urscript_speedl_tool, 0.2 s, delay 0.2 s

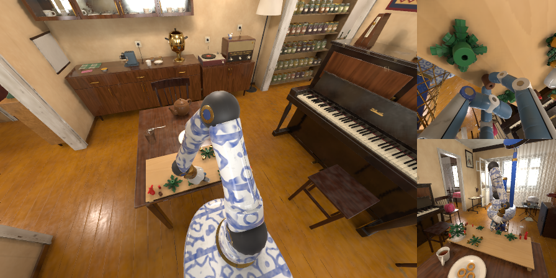R -28 723 368, 34 91 25, 72 -42 55, 24, tips 0 28 102, 14 5 147, -14 8 147. Base. Head -18 47. Camera 778, 0 73 68, 100 0 0

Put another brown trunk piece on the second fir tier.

speedl(in_tool([0.019, 0.125, -0.118, 0.00, -0.01, 0.04]), a=5)
rq_move(239)
set_thumb([0.000, 0.000, 0.000])
set_index([0.000, 0.000, 0.000])
set_middle([0.000, 0.000, 0.000])
set_base([0.000, 0.000, 0.00])
set_head([0.00, 0.00])
